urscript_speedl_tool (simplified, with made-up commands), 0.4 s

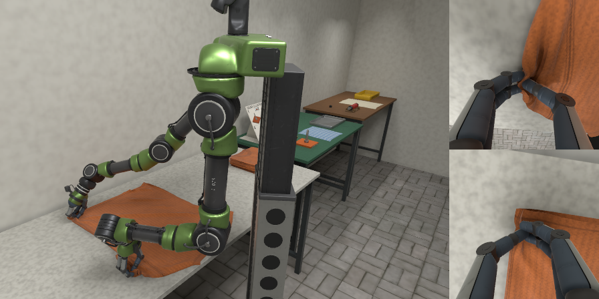R -660 850 1288, -34 92 18, 42 -2 91, 0, tips 0 -1 140, 12 2 142, -12 7 144. L -309 854 947, 0 100 0, 61 0 79, 0, tips 0 5 140, 12 -8 144, -12 -8 143. Base. Camera 1670, 1 36 93, 100 -3 0

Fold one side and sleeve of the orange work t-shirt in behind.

right: speedl(in_tool([0.011, 0.005, -0.028, 0.09, -0.02, 0.03]), a=5)
right: rq_move(255)
right: set_thumb([0.000, 0.000, 0.000])
right: set_index([0.000, 0.000, 0.000])
right: set_middle([0.000, 0.000, 0.000])
left: speedl(in_tool([0.001, 0.009, -0.052, 0.06, 0.10, -0.07]), a=5)
left: rq_move(255)
left: set_thumb([0.000, 0.000, 0.000])
left: set_index([0.000, 0.000, 0.000])
left: set_middle([0.000, 0.000, 0.000])
set_base([0.000, 0.000, 0.000])
